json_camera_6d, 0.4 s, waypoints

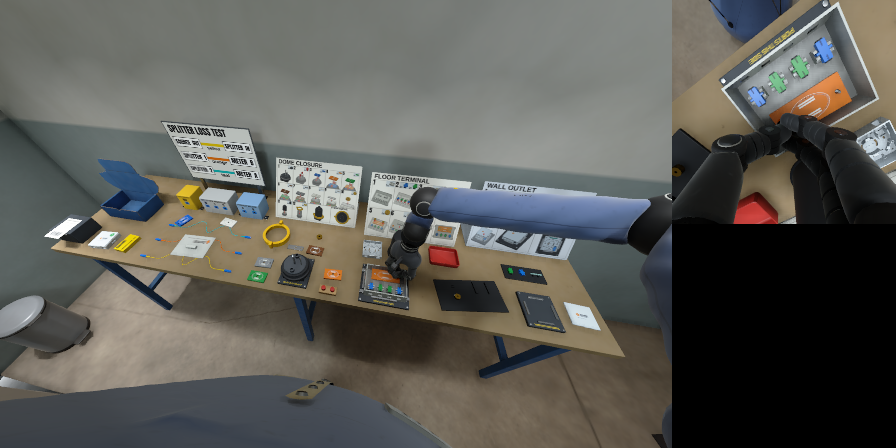R 246 194 880, 0 67 74, -67 -55 50, 0, tips 0 -2 173, 15 4 176, -15 6 177. Base. Camera 850, 0 -67 -74
{"arm": {"position": [0.246, 0.194, 0.880], "rotation": [-0.744, 0.497, -0.448, -0.669, -0.548, 0.503], "gripper": 0.000, "thumb": [0.000, -0.002, 0.173], "index": [0.015, 0.004, 0.176], "middle": [-0.015, 0.006, 0.177]}, "base": [0.000, 0.000, 0.000]}

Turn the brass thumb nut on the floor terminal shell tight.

{"arm": {"position": [0.243, 0.199, 0.879], "rotation": [-0.998, -0.038, 0.046, 0.059, -0.738, 0.672], "gripper": 0.000, "thumb": [0.000, 0.017, 0.162], "index": [0.015, -0.012, 0.168], "middle": [-0.015, -0.012, 0.168]}, "base": [0.000, 0.000, 0.000]}
